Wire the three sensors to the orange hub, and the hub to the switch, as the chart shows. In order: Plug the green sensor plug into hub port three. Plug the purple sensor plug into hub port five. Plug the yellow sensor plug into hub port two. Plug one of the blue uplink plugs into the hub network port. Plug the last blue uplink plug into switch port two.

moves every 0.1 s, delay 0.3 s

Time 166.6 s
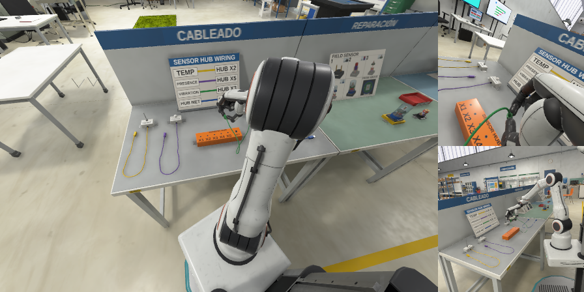C551 R505627405466594494432479570000t524553654i526581657m509564589r486561579l469559572e525529301

R489525496485507505500
R494521497489505503500
R498515499493503502500t502508496i501492496
R500508500497501501500t502509496i501491496
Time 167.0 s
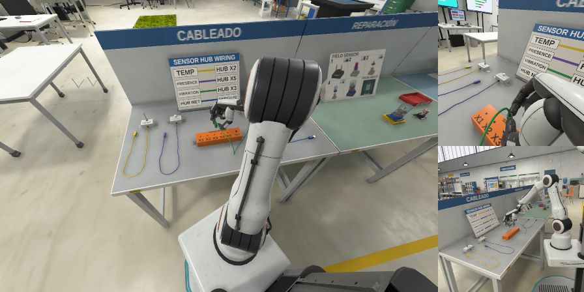C551 R496637401455585473442495582000t524553654i526581657m509564589r486561579l469559572e526531309

Rt501506497i500494497
R500500499t501504498i501496498
Ri501496498
hold
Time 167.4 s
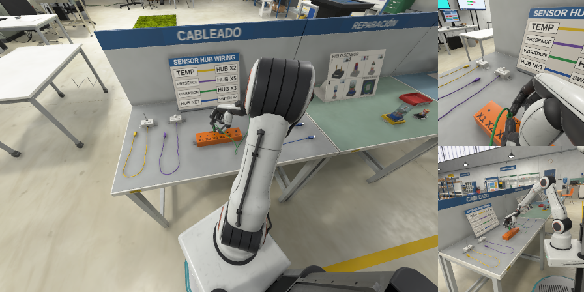C551 R495642400453582468444500583000t524553654i526581657m509564589r486561579l469559572e527533313

hold
hold
R501499499
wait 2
R500500500
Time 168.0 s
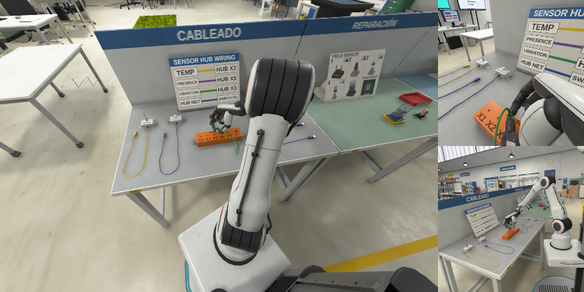C551 R495642400453582468444500583000t524552654i526581657m509564589r486561579l469559572e527533313

hold
Rt501505498i501495498
R499501498t501507498i501493497
R499502497
